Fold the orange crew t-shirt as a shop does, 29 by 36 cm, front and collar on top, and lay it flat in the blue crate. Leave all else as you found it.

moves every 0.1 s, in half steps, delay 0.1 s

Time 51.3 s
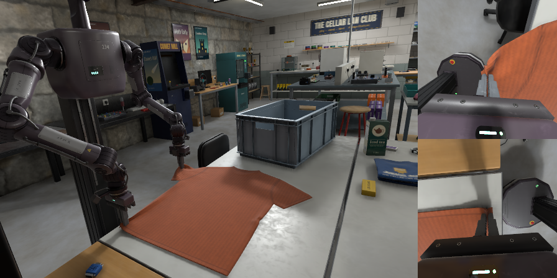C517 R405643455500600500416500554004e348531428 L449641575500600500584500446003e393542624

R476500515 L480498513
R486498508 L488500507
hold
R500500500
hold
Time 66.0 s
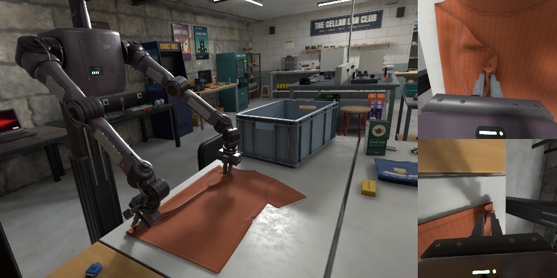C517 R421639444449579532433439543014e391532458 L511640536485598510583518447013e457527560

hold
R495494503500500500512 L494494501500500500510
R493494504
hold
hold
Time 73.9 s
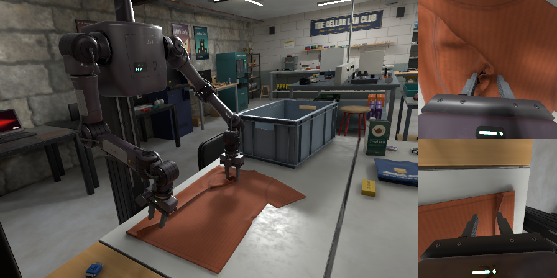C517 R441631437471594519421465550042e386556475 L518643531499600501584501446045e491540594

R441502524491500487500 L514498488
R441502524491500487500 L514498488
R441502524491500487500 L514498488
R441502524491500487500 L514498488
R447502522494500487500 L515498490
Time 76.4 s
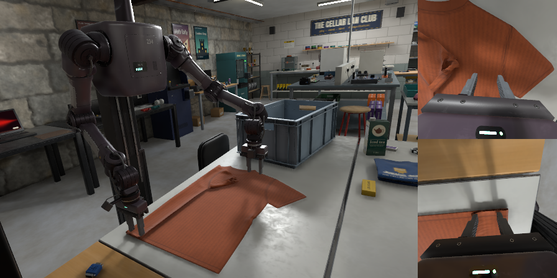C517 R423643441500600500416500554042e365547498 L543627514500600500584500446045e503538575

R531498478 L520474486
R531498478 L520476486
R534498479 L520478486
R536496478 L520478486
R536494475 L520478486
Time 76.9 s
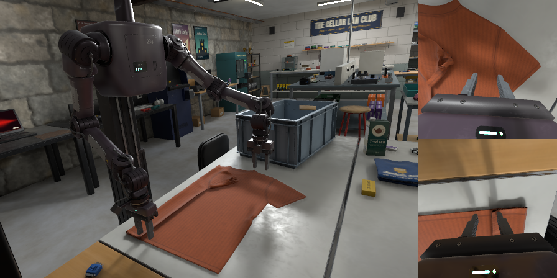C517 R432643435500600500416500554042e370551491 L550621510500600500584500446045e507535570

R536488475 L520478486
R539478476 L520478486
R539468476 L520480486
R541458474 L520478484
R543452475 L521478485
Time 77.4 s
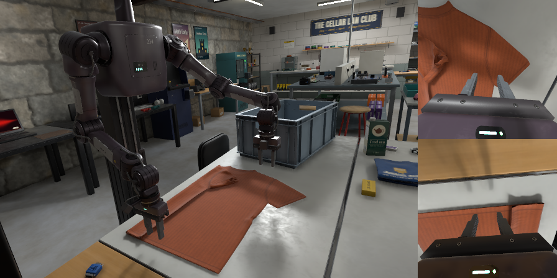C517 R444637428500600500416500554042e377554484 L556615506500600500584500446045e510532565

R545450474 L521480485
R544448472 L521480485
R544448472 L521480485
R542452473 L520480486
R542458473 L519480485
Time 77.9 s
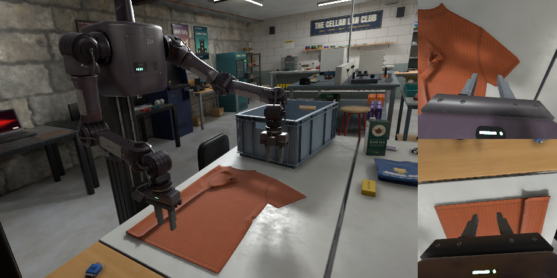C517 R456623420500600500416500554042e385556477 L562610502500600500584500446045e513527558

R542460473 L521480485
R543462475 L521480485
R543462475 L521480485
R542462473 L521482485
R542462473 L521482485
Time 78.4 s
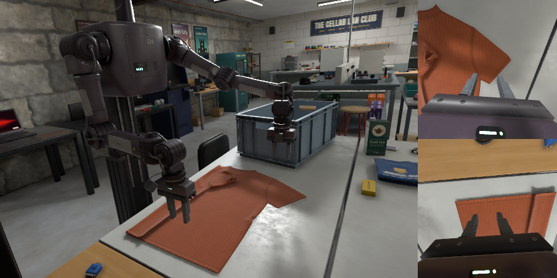C517 R469613413500600500416500554042e395556469 L569605497500600500584500446045e516521550

R542464473 L521480485
R542464473 L523480484
R542464473 L523482484e500464454
R542464473 L521482485
R542466473 L520484486e499470467
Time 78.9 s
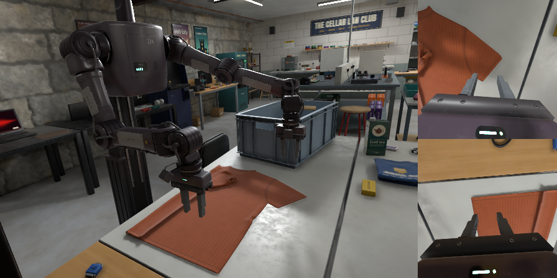C517 R481603405500600500416500554042e407554460 L577601493499600500584501446045e518511539

R536470478 L515484487e501478480
R516484489 Le498492489
R502494499
hold
hold
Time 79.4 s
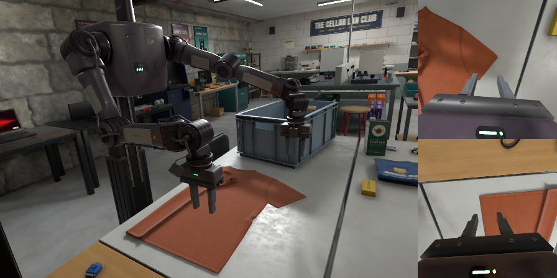C517 R488599401500600500416500554042e414551455 L580599490499600500584501446045e518507534

hold
hold
R500500500
hold
hold
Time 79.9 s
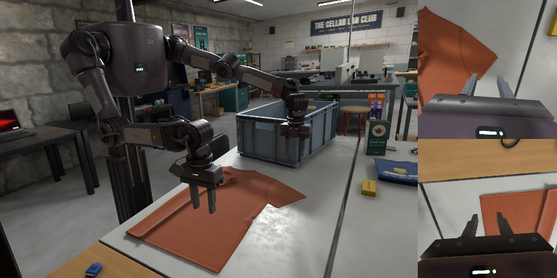C517 R488599401500600500416500554042e414551455 L580599490500600500584500446045e518507534

hold
R498504501 L493500505
R498514501e507512495 L493510505e499514498
R498526501e507528495 L492524503e499530498
R498538501e507538495 L494536502e499540498
R498546501e507538495 L494544502e498544497
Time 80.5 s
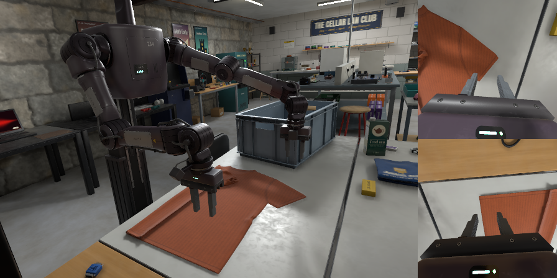C517 R488602401500600500416500554042e414554455 L580603490500600500584500446045e518510534

R498550501e505538497 L493546505e498544497
R497544502e505538497 L493540505e499542498
R497540502e505538497 L494538502e499542498
R497536499e507538495 L494534502e499540498
R497540499e507538495 L493538505e499542498
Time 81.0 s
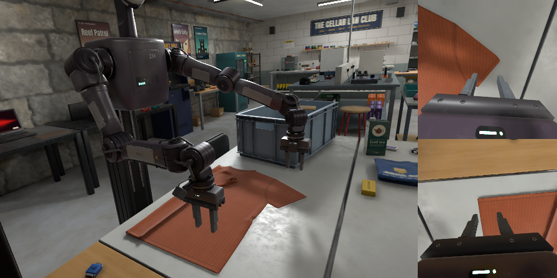C517 R488615401500600500416500554042e414565455 L580616490500600500584500446045e517522534

R498540501e507538495 L495538503e499542498
R499540503e505538497 L493538505e499542498
R498538501e504538495 L493534505e499540498
R497538499e504538495 L495534503e499540498
R497538499e507538495 L494534502e499540498
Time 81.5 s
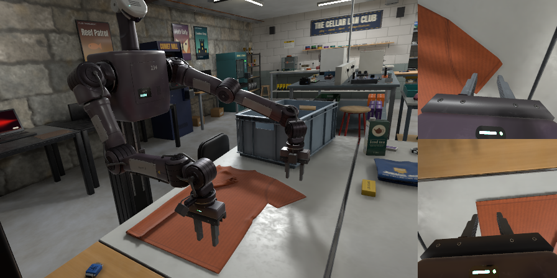C517 R488627401500600500416500554042e414577455 L580627490500600500584501446045e517534534

R498536501e507538495 L492536503e499540498
R498536501e505538497 L495536503e499542498
R498532501e505538497 L495530503e500538500
R498522501e505532494 L493520505e503532501
R498510501e507516495
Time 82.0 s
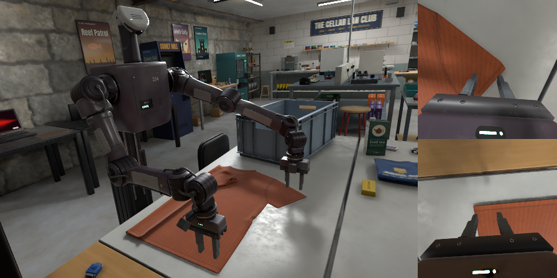C517 R488637401500600500416500554042e415588455 L580638490500600500584500446045e518545534

Re505500497
L492496503
hold
hold
R500502500 L490500500500506500500
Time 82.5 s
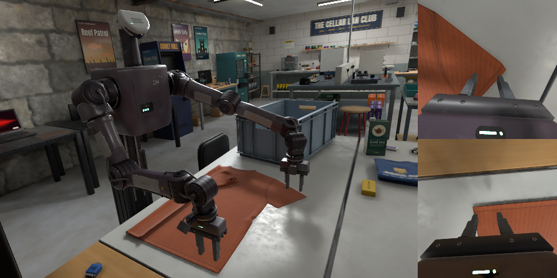C517 R488639401500600500416500554042e415590455 L580639490500600500584500446045e518546534

R503502501 L486502497499514498500e495516503
R504504499 L483502497499520498500e494526509
R506506498 L483502497500524500500e493526507
R507508500 L484504494500528500500e491522504
R507510500500500500497 L483508492500532500497e489520502
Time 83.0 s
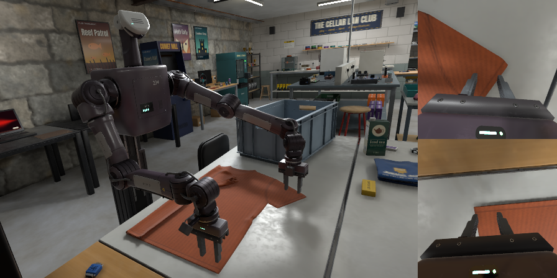C517 R489640401500600500416500554042e416590454 L578640489500600500576500435045e517551536

R504510499 L484508494500534500500e490518500
R503510498502500499497 L485508496499534498500e492514498
R503512501 L489508498499534498500e497504495
R501512502 L493508500500532500500
R498512501 L494510502500518500500
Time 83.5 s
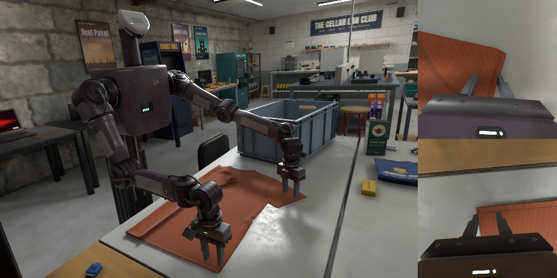C517 R491643400500600501416500554039e417589454 L576643487500600500551500414042e515556537

R500510500 L494508502e494504495
R498510501 L495510503e493508497
R498510501 L494508502e495504493
R498508501 L495506503e495504496
R498504501 L495504503e495504496
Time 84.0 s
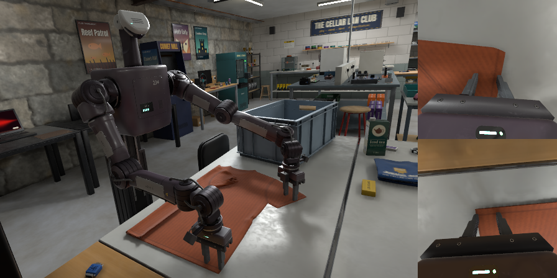C517 R491647400500600501416500554039e418589454 L575647486500600500544500410042e514557536

Le498500497
R498502501
L495502503
hold
R498502501500500500492 L495502503500500500490
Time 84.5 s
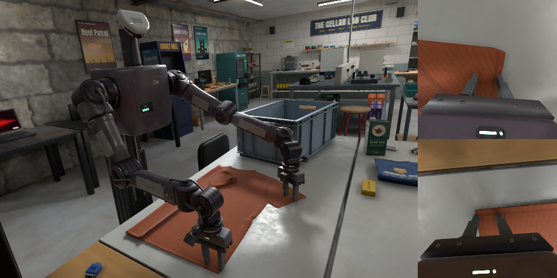C517 R491647400500600501416500554039e418589454 L575647486500600500544500410042e513558537

L495502503500500500490
L495502503500500500490
hold
L495502503500500500503
hold
R498502501499500498494 L495502503500500500495
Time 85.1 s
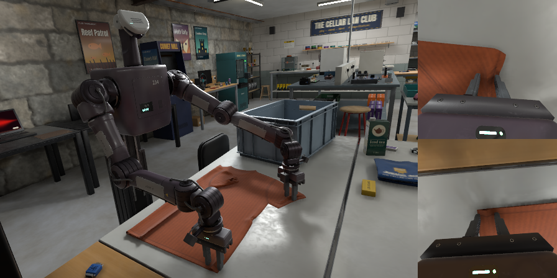C517 R491647400500600501416500554032e418589453 L575647486500600500544499410032e513558537

hold
hold
hold
hold
hold
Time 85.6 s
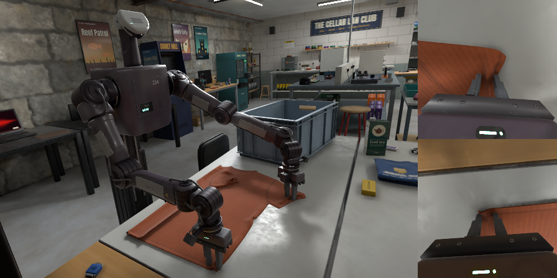C517 R491647400501600500416500554026e417589454 L576647486501600500544499410027e513558537

R498502501500500500493 L493502505500500500492
hold
hold
hold
hold
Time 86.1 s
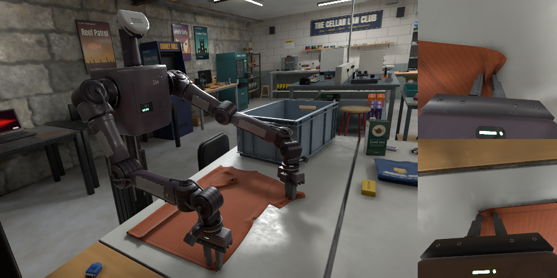C517 R491647400500600500416500554020e418589454 L575647486501600499544499410019e513558537

hold
R497502499500498500493 L495502503500500500493
hold
hold
R498502501 L493502505501500502504
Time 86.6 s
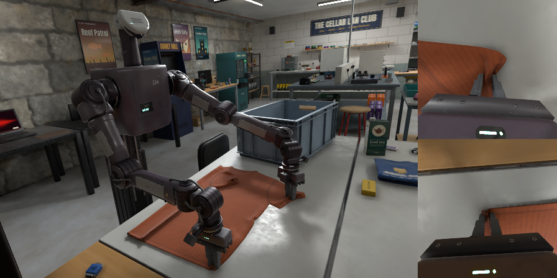C517 R491647400500600500415500553012e418589454 L575647486501600499544499410019e513558537

hold
hold
hold
R498502501500502500496 L495502503500498500494
hold
R498502501500500500496
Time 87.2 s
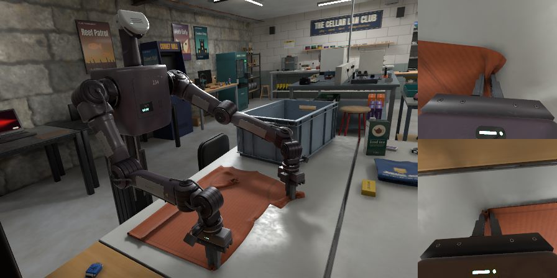C517 R491647400500600500416500554012e418589454 L575647486500600500544500410013e513558536

hold
hold
hold
R498502501500500500495
hold
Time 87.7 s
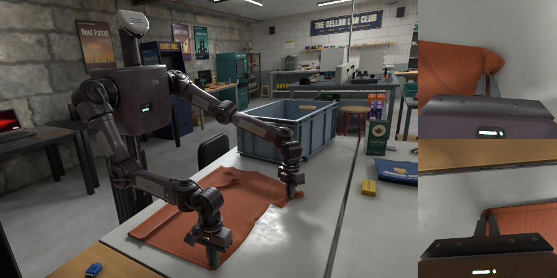C517 R491647400500600500416500554004e418589454 L575647486500600500544500410006e513558536

hold
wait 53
R497498499 L493492505502500499500
R497492499 L493482505
R496488501 L493474505503498498495
R497484502 L493468505503496498500
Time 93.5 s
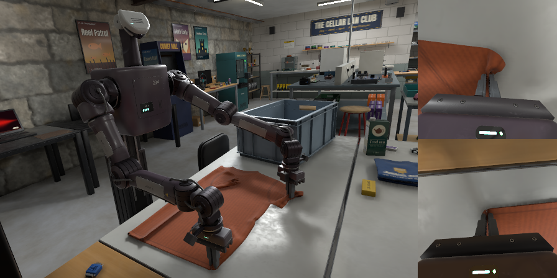C517 R491646400500600501416500554004e418589454 L575645486501600501544500410006e513559537

R497482502 L492464506503498498500
R494480502 L491462504503498498500
R494480502 L489462505503498498500
R496480501 L489460505503496498500
R495480503 L487458506500494493500
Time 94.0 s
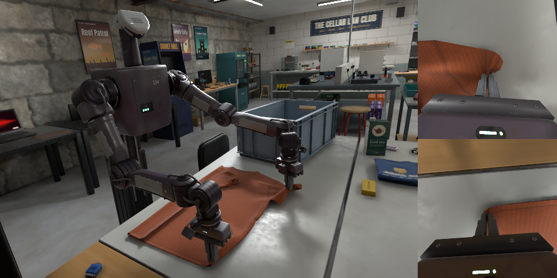C517 R490642401500600500416500554004e417589454 L574636487503600504546502411004e513561540

R492478506499500498500 L483456507496490491500
R488478508498500497500 L475454513495490489500e467548508
R486478507 L471452515494490487500e447558493
R484480509499500498500e500504510 L466454518493488486500e429560481
R484480509499500498500 L463456520493486486500e417554475
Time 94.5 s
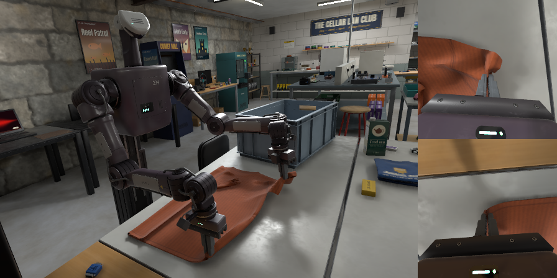C517 R488636402502600499416502554004e414591456 L569623490514599500554492416004e504572541

R482482510497500495500 L459462526493484486500e417550485
R481484511495500493500 L456466528493484486500e423546504
R479484515493500490500 L453470530491482484500e427546524
R477484516493500486500 L451472531489480484500e433544541
R475486517491500484500 L448474533488480482500e438540557
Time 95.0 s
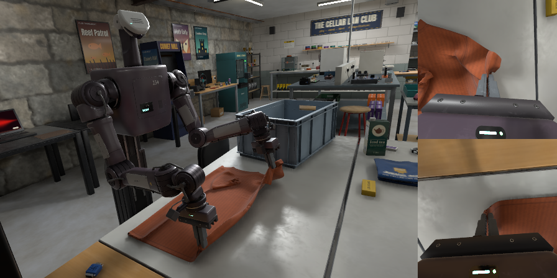C517 R483632405508600495416510553004e410593462 L558614497529596496564477427004e481587540

R474488518490500485500 L446478535489478481500e444532567
R472492516490500485500 L444484536489478481500
R474494515490500485500 L446488535488478482500
R474498515490500485500 L446498535489480484500
R475502517490500485500 L448506533490480485500
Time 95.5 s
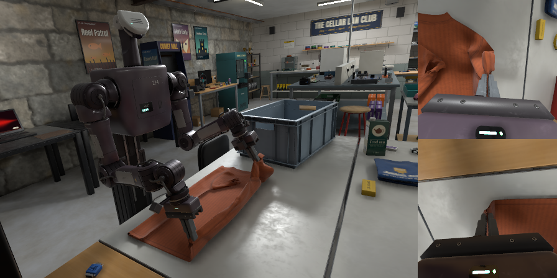C517 R476629409523596486419527552004e398596472 L543609507547588493572457445004e465596559

R475504517490500482500 L448512533488480486500
R475504517490500482500 L448518533488480486500e540466635
R474506515489500484500 L449524532489482488500e567444633
R476508514489500484500 L451528531489482488500e585430606
R479510512489500484500 L456528528489482488500
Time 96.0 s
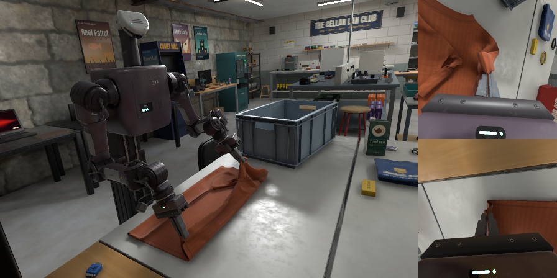C517 R469631414537590476424544548004e383596483 L528614516560580495573443463004e473589594

R482510510490500485500 L463528523489480488500
R484510509491500484500 L470528520490482490500
R486510507491500484500e456484513 L476528519492486491500
R487508506491500487500 L477528516493488493500
R487508506491498487500 L477528513493490493500
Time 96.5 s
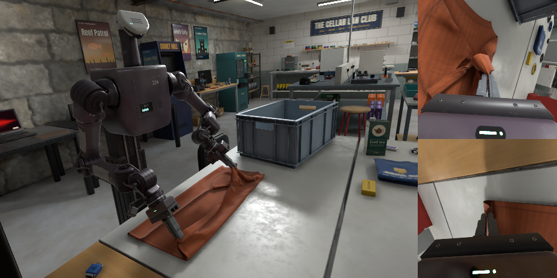C517 R465634416549581469432558544004e368591488 L519622522568573498571433479004e494573604

R490510507493500486500 L479528512494492495500
R490512507492500488500 L485528513494492495500
R491512504492500488500 L485526510494492495500
R492510503492500488500 L486526507494492495500
R492510503493500490500 L487526506495492496500
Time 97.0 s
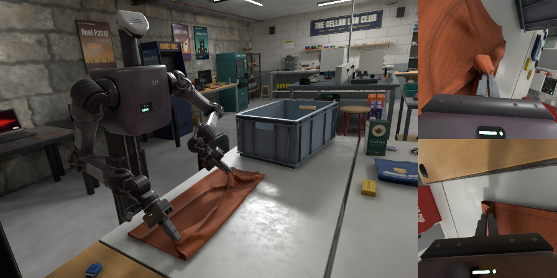C517 R463637418558573463439569539004e360587492 L515630525572569499568428489004e501570599

R495510503494500492500 L491524504495492496500
R497510502494500492500 L492522503495494496500
R496508501494500492500 L493520505495496496500
R496506501497500492500 L495518503496496498500e515496483
R496506501498500494500 L497514502498496497500e513494484
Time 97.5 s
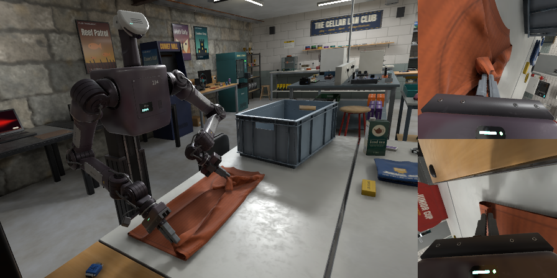C517 R462639418563566460444575535004e357585494 L513637526575566500566425496004e503571594

R498504501498500497500 L498508501e508498490
R498500501 Le503500498
hold
hold
hold
hold
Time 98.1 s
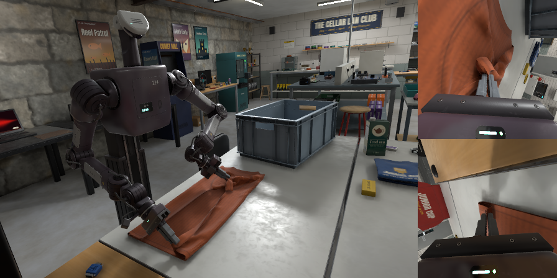C517 R462640418565564459446576534004e356585495 L513639526576565500565424497004e505570592

R502494499501500502500 L503490498501502502500
R505490497503500505500 L508480494502504503500
R508488494505500507500 L513474491502504503500
R508488494506500508500 L514472488504506502500
R508488494507500510500 L518470488505506504500
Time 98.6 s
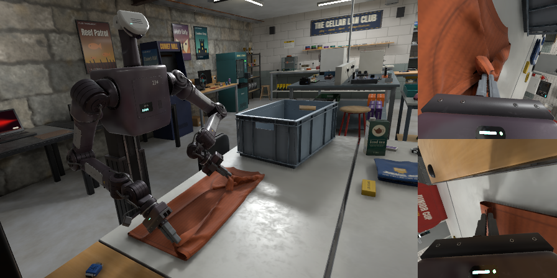C517 R463638417562568461442573537004e358586493 L515634525574567500567426493004e505569594

R510486493508500512500 L520466486506506505500
R512484492508500512500 L521466485506508505500
R512486492506500513500 L525466483506510505500
R513486491507500514500 L528464481506510505500
R515486490510500515500 L530466480507510507500
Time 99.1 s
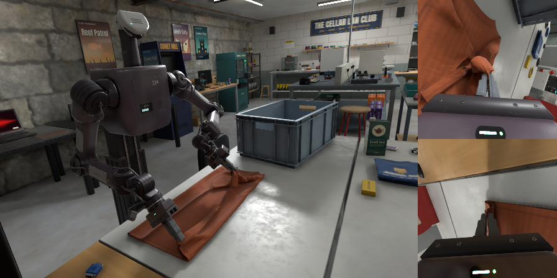C517 R467635415553578466434563541004e364590488 L522626520570571498570431483004e501570600

R515488490510500515500 L532468476507512507500
R518490490510500515500 L535472473508514509500
R521492485510500515500 L544472472510516510500
R525492483510500515500 L552474469510518510500
R526492482510500515500 L557474466510518510500
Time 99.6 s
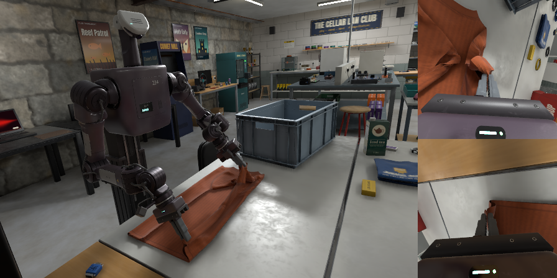C517 R472632412542587474426549547004e378595482 L533618513562578496573440469003e488580598

R529492482510500518500 L558474465511518512500
R528494484510500518500 L554478465511518512500
R521494485510500515500 L547482470511520512500
R513494491510500515500 L536484478511520512500
R508496497509500513500 L518490488508516512500
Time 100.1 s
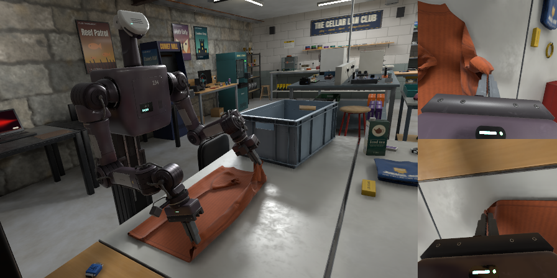C517 R480631407528595483420532551004e395597473 L548613504551586493573453451003e476593573

R498498501502500503500 L497496499501502502500
R489500505493500490500 L482502512495488489500
R479502512489500484500 L465510527491482484500
R474504518489500484500 L451516534488482486500
R472506519490500485500 L440522536489482488500
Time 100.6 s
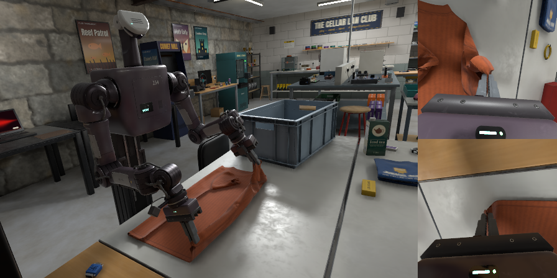C517 R477631408531593480421537550004e393597474 L544614507555583494573448456003e477593576

R471508518491500484500 L437526536489482488500
R471510518491500484500e438490533 L442528532489484488500
R472510516490500485500e439486527 L451528531490484490500
R477508513490500485500e442486518 L459528526490484490500
R482508510491500484500e449486513 L468528520490484490500
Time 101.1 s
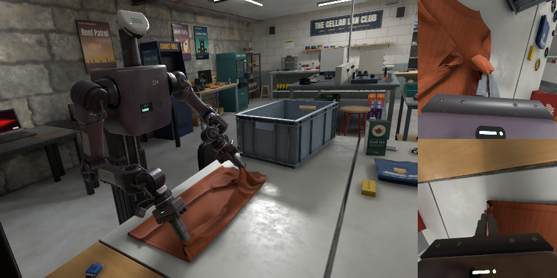C517 R470634413544585472428552546004e376595482 L528622516565576496572436473003e493575601

R487510506490500482500e455484512 L474528515492486491500
R489512505489500484500e460484513 L476530514493488493500
R489512505490500485500e467486513 L480530514493490493500
R491510504491500487500 L482530512492492496500
R493510505492500488500 L485530510494492495500
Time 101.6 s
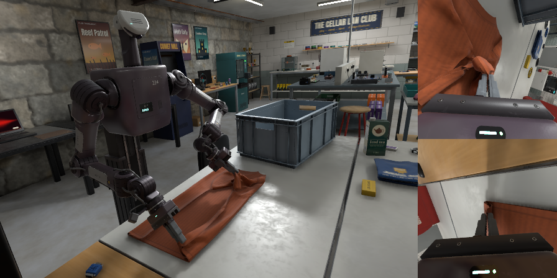C517 R467637415556575465437566540004e364590486 L522630520572570498569429487003e506565597

R493512505492500488500 L486528507494492495500
R492510503494500487500 L489526505495492496500
R494508502495500489500 L492524506495492496500
R497508502494500492500 L491520504495494496500
R497506502495500493500 L494516502498496497500
